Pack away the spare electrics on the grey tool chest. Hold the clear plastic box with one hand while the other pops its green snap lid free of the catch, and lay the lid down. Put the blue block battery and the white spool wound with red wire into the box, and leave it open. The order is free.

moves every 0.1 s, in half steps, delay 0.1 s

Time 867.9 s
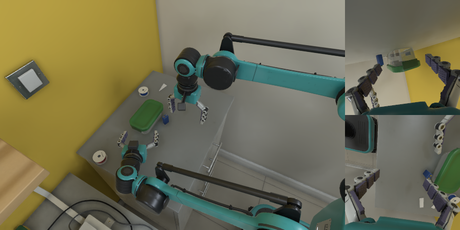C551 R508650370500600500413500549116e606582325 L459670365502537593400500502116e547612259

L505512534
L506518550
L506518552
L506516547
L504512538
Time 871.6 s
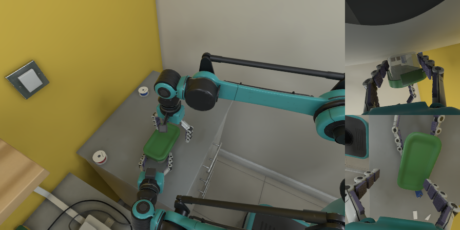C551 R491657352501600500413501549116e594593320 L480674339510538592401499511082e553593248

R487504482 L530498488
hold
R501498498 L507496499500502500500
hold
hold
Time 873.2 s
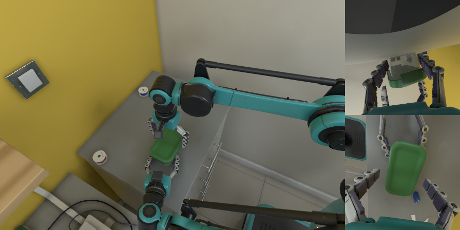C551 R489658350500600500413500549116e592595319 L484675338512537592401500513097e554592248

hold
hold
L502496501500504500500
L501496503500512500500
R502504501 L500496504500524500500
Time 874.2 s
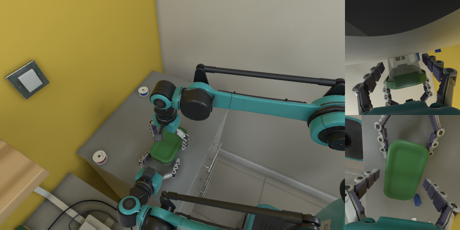C551 R489664350500600500413500549116e593595319 L483675340539538584409500542104e546605251

R503516499 L504496502500518500500
hold
hold
R503498499
R503498499499500502468 L502496501502500501460
L500498500502500501460
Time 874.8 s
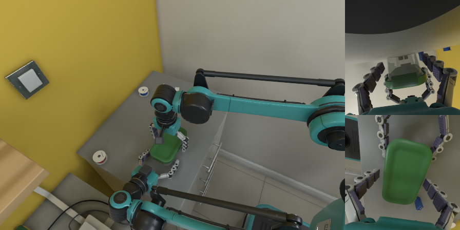C551 R489666350500600500413501549116e592595319 L484675340546538580413500549104e544610252

R502496501 L500498500500500500460
L502496501500500500460
L502496501
hold
hold
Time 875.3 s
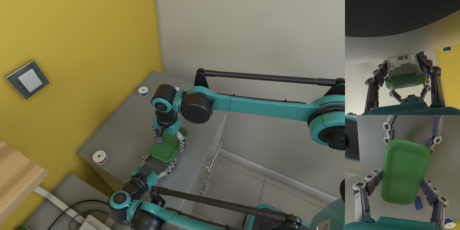C551 R489666350499600500413500550096e593595319 L484675340546537580413500550076e544610252

hold
R504492497
R504484497
R504470497
R504460497
R504454497
R503456499
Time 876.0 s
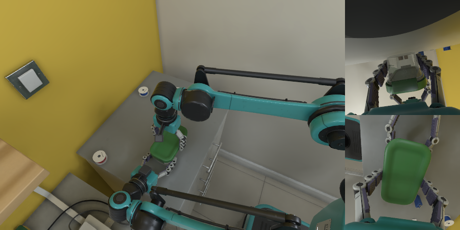C551 R489662350500600499413500549096e593595319 L483675340546537581413500549076e544610252

R502468501
hold
hold
hold
R511480510500498500500 L503496499500500500540
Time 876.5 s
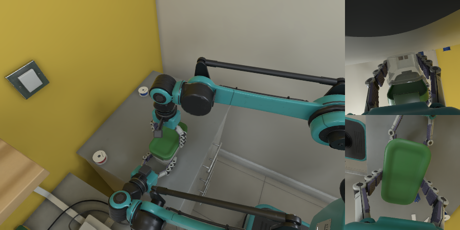C551 R489657350500600499413500549096e593595319 L483675340546538581413500549076e544610252

R519468525500494500500
R539472557500486500500
R555492587500480500500 L501494498
R567508609500476500500 L494482486498500504500
R571514613500474500500 L485470472495502506500
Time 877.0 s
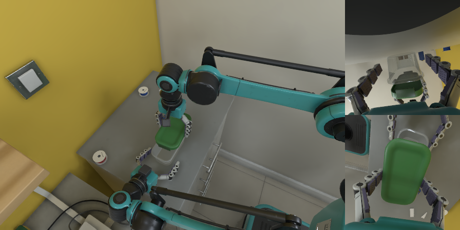C551 R497655363500600499408500540096e598590324 L483674339546538580413500549116e544610251

R573516614503474499500 L477464462485504513500
R572516612503474499500 L474466463477506520496
R565518604501476498500 L477474471470510525500
R557520588500478500500 L481484479466510528494
R540526564500484500500 L483490485465512530500
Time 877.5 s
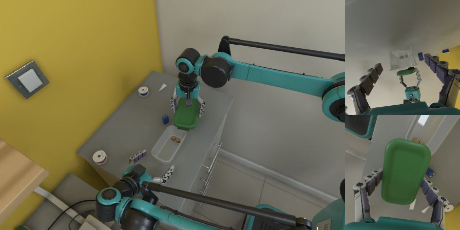C551 R511659386500600499402500522096e604588333 L478669332543557570416497554110e546605250

R527528540 L484492488464510531500
R514530521502496501500 L485490486464510531500
R510532512 L485492486464510531496
R506534505500498500500 L485492486464510531500
R504536502 L484492488464512531500
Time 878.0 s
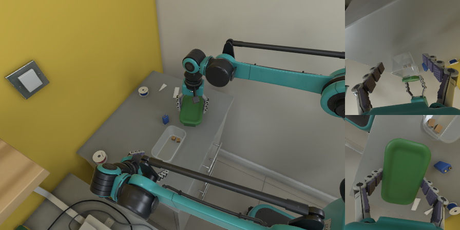C551 R515666392500600500401500517096e605588335 L474668330534579551421494561106e549602252

R501536498 L481490488464512531500
R501534498 L481490488466514532496
R501532498 L479490489468516533500
R503530499 L476490490470518534500
R503520499 L474490494472520533500
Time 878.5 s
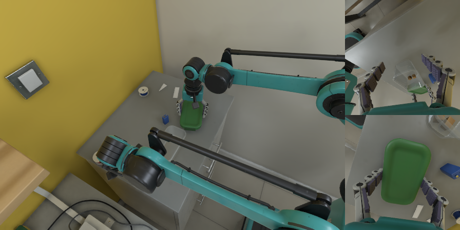C551 R515675392500600499401500517096e604591336 L469666327515596523431494572102e553601259

R501508498500500500520 L471492495474522534496
R501498498 L470490497476524535500
L466490497480526537500
L464490500482528536500
R503492499 L462490501485530535496
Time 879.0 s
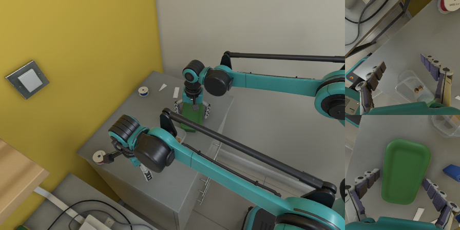C551 R515676392500600499401500517116e603591336 L462665326493600505447492584098e556600263

R503474499 L460490505488532532500
R503452504 L459490506491534531500
R509426513 L459488506494536530500
R518412527 L458488508496536531496
R527406540 L457490510497538530500
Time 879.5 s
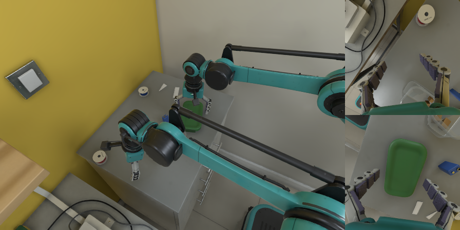C551 R515668394500600499401500517116e604590336 L453663327473596502470489595092e558597264

R530410548 L456490512500540527500
R527426545 L456490512501540525500
R522446533 L454490511501540525497
R512470517 L456490512501540525500
L456488512501542525500
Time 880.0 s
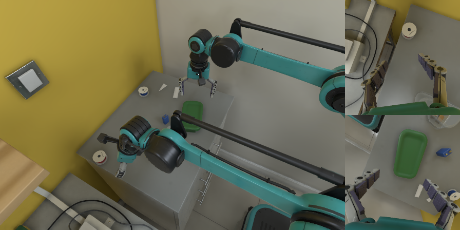C551 R520652403500600499401500517116e607589339 L443662330457589512502487599087e560594262

R503494499 L458488513502542523500
L456488512500542522496
L456490512502540523500
L455490514502542523500
L457490514502542523500
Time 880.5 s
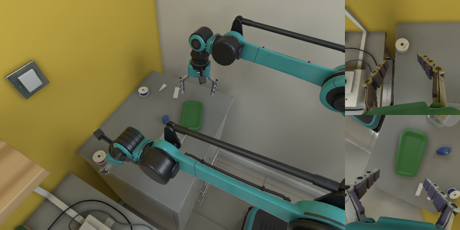C551 R521652403500600499401500517116e608589340 L433660333448580529538491592083e557595259

L456490512502540523497
L458494513502538523500
L460502514501534521500
L467516513501526516500
L476524513502516510500
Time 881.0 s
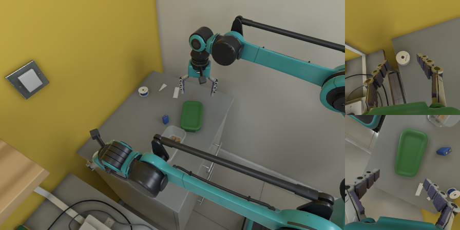C551 R521652403500600499401500517116e608589340 L423661337446572544562499578080e551602258

L488520507502508505500
hold
hold
L501496498500500500500
hold
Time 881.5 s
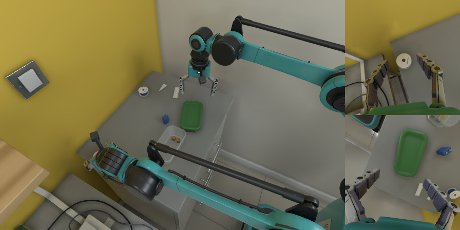C551 R521652403500600499401500517116e608589340 L421663338446570547565500576080e550605258

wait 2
L503496499
R501496498
L504496497
hold
R502496496
hold
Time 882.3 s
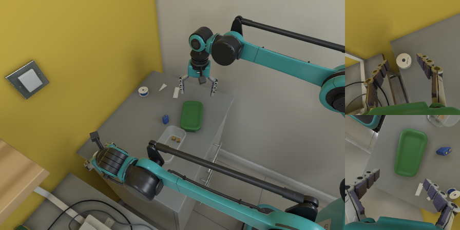C551 R521652403500600499401500517116e608589340 L421664338446571546565500576080e550605258

hold
hold
L499510502
L497524505
L494532508
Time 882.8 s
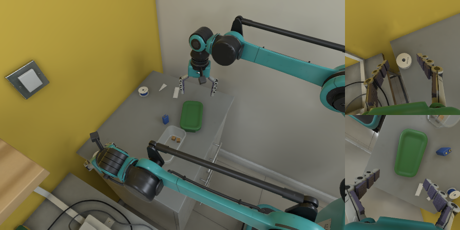C551 R521651403500600499401500517116e608589339 L421665338446571546565500576080e550605258

L494532508
L494528508
L495524506
L496514503
hold
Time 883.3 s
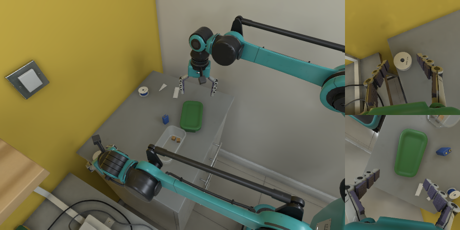C551 R521652403500600499401500517116e608589339 L419672340446571546565500576080e547612260

hold
L503496499500500500460
hold
hold
hold
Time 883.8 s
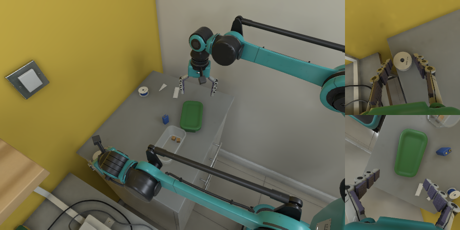C551 R521652403500600499401500517116e608589339 L419672340446571546565500576050e547612260

hold
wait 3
L509478500
L522458500498498499500
L557448506496496496500
L591450510493492492500
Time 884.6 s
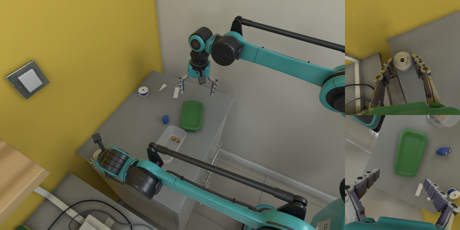C551 R521652403500600499401500517116e608589339 L421669340446571546565500576050e548610260

L619456517492492489500
L629460515491490487500
L632460517491490487500
L632462517491490487500
L632462517491490487500
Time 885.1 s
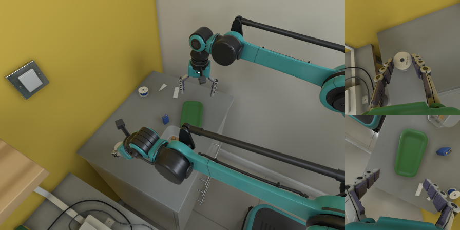C551 R521652403500600499401500517116e607589340 L449659344450578537559499581050e566585259

L633462515491490487500
L633462515491490487500
L631462516491490487500
L626462516491490487500
L615468515490490488500
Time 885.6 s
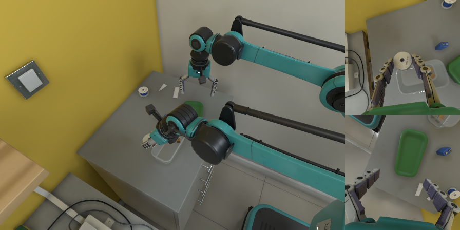C551 R521652403500600499401500517116e607589340 L478652348455585528553499585050e582573258

L587486510494492490500
L555504505
L526510502
L510506498499500497500
L504498497
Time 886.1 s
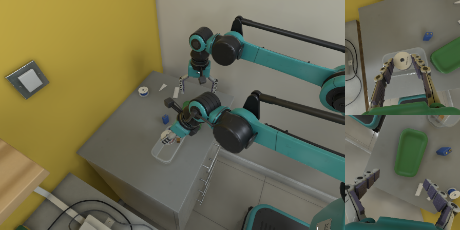C551 R521652403500600499401500517116e607589340 L490652350458587524549500587050e587570257

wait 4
L499496497
hold
hold
L500518496
L500538496
L500560496
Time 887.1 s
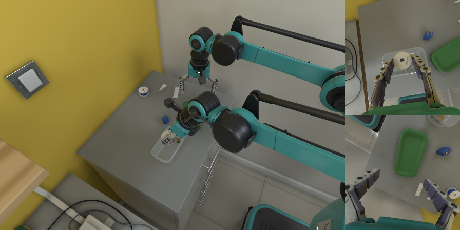C551 R521652403500600499401500517116e607589340 L490653350458587524549500587050e586571258

L501566498
L501558498
L502544496
L502532496
L502524496
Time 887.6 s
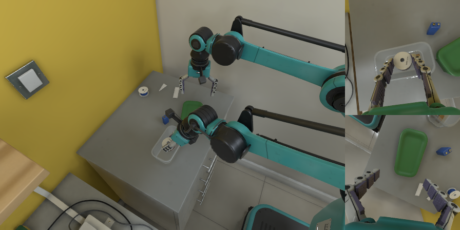C551 R521652403500600499401500517116e607589340 L490666350458587524549500587050e583574261

hold
L501504498
L501498498
hold
hold
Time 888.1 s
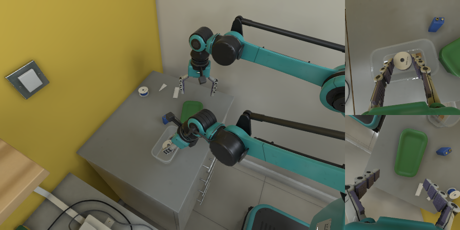C551 R521652403500600499401500517116e607589340 L490669350458588524549500587050e583574261

L501496498500500500510
L501496498500500500508
hold
hold
R496498494497504501494 L501486498
R490498488493508505500 L501468498
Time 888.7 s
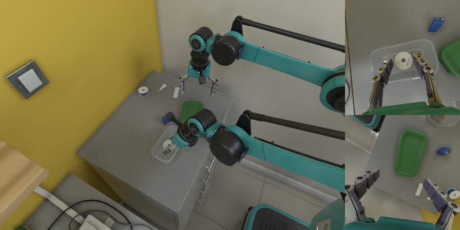C551 R521652403500600499401500517116e607589340 L490669350458588524549500587058e583575262

R484500479485516508485 L503448495500500500503
R477500471478524513500 L508432488
R470502465472528515488 L521432470502500501519
R463502466470532516500 L539442448
R460502469469532518488 L555458425502500501524
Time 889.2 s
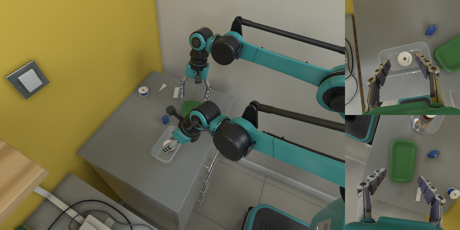C551 R515653397490598484406496534089e607591342 L493656346458587524549500587077e588569255

R454500471469532518500 L566470412
R448500474469532518488 L569478411500500500522
R442502478469532518500 L564482416
R436502481469532518488 L553486430498500499510
R430502488469532518500 L540490446
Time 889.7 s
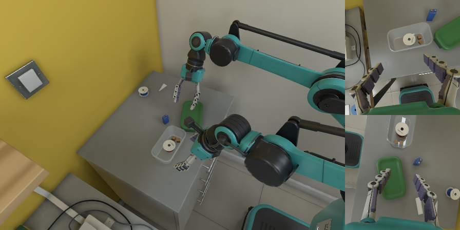C551 R503654392472590466418496557056e605598346 L506652328458587525550499587116e601559240

R428504489471532519491 L526492466
R428510491471530517500 L513496482
R438520489478524513500
R454528489486514511500
R474526489493508505500
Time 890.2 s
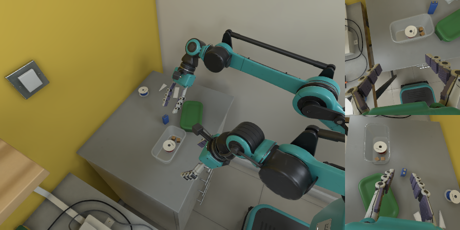C551 R489657390456579457431500572047e601608349 L510651324458587524550500587116e605558237

R490516493
R498504495499502502497
R501498498
hold
hold
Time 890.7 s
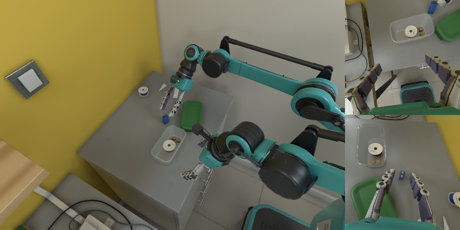C551 R488660389454577457432500573044e601608349 L510651324458588524550500587116e604558237

hold
R502496496
hold
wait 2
R498510495500496500500
R495522491500492500500
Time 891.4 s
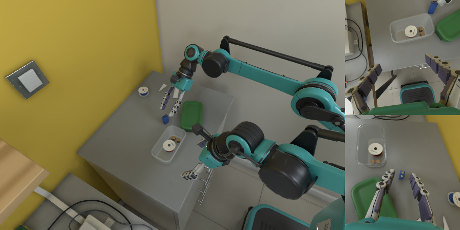C551 R488660389454577457432500573044e601608349 L510651324458588524550500587116e604558237

R493532488
R491532487500494500500
R493528488
R494524490
R496516494
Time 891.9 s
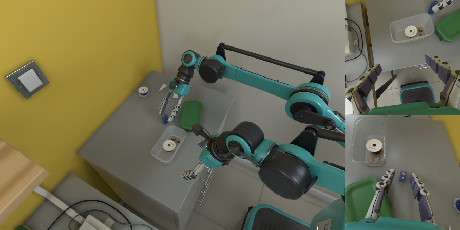C551 R486667387456577455429500570044e598613350 L510651324458588524550500587116e604558237

hold
hold
R502496496502500501463
hold
hold
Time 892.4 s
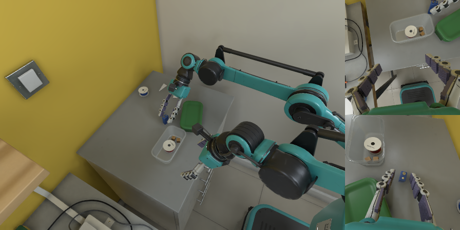C551 R485669387456577455429500570044e598613350 L510651324458588524550500587116e604558237

hold
R503496499
hold
hold
hold
R502476492
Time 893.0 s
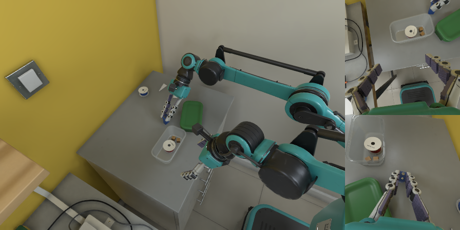C551 R485669387455577455429500570016e598613349 L510651324458588524550500587116e604558237

R500454482500498500500
R499432457500494500500
R499420430500488500500
R498416405500486500500
R498416392500484500500
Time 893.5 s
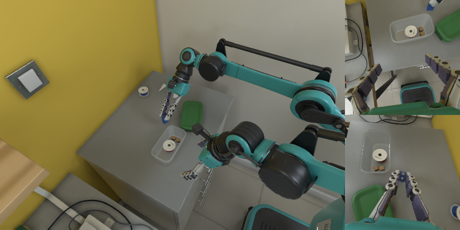C551 R485658379457577453426500567016e599607346 L510651324458588524550500587116e605558237

R498426383500482500500
R498438378498480499500
R497452376498480499500
R497468376498480499500
R498492392500482500500
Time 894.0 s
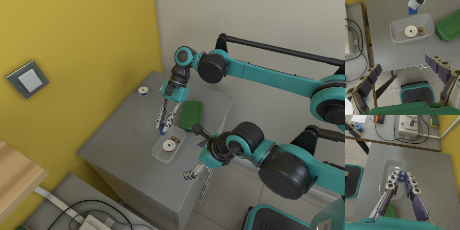C551 R484644351465578447417500555016e601592333 L510651324458588524550500587116e604558237

R499514417500486500500
R500530451
R501536476500496500500
R503524490
R502510496 L503496499
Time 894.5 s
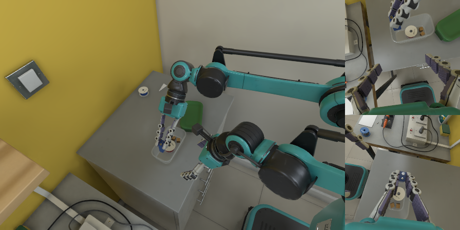C551 R484650340469578445413500550016e601589328 L509651324458588524550500587116e604558237

hold
hold
R500518500
R500538500
R500560500
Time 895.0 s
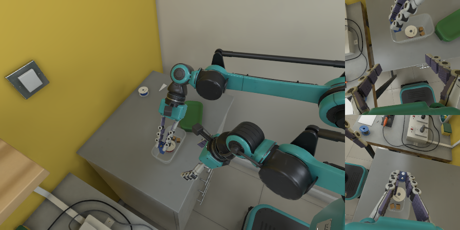C551 R484651340469578445413500549016e600589328 L510651324458588524550500587116e605558237

R500566500
R500560500
R500546500
R503532499
R503522499
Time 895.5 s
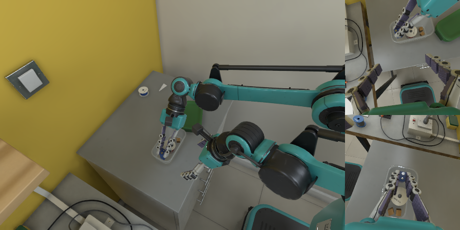C551 R484665340469578445413500550016e598593330 L510651324458588524550500587116e605558237

R503512499
hold
hold
hold
R501496498500500500510
R501496498500500500507
